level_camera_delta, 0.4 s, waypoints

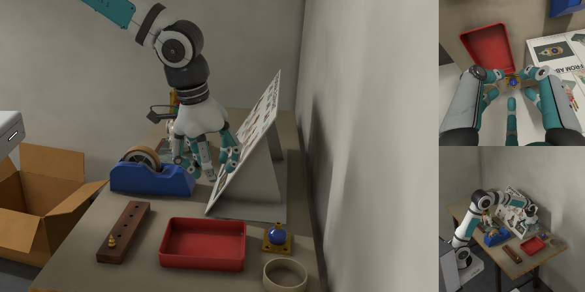R -9 370 716, 23 97 7, 93 -24 30, 52, tips 0 -34 146, 33 -11 147, 20 27 146, -20 27 146, -32 -11 146. Camera 547, 1 41 91, 100 -1 0

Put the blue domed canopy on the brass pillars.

R638584484504499516499t500500500i500500500m500500500r500500500l500500500
